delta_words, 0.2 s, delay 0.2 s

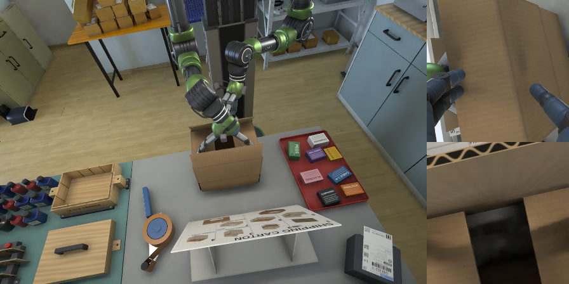R -19 638 429, -3 94 -35, -100 -2 2, 126, tips 0 -102 127, 12 102 129, -12 100 130. L -11 603 571, -32 56 -76, 22 83 52, 83, tips 0 50 146, 12 -49 147, -12 -51 146. Base. Camera 1611, -8 79 61, 99 11 0

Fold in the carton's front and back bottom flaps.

R left 1 up 23 near 3 tipleft 1t500503502i500501499m500498502 L right 2 down 35 near 15 tipaway 1 close 12t500500500i500500500m500502501 B500500500
